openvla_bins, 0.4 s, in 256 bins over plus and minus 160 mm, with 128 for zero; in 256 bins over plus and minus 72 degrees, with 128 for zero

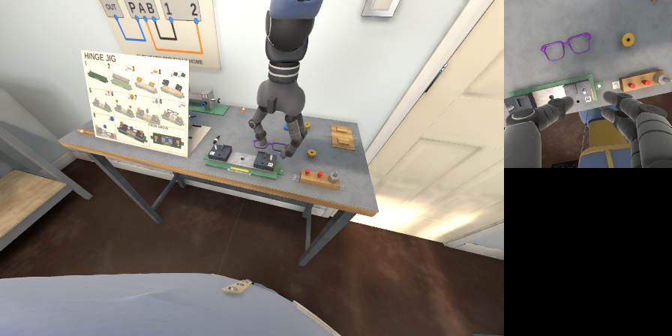R 64 -67 476, 1 66 75, 85 39 -36, 49, tips 0 -36 176, 15 35 178, -15 35 178. Base. Camera 426, 0 -66 -75

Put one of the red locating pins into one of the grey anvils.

167 139 119 129 169 174 48 128 132 128 128 124 128 128 124 128 128 128 128
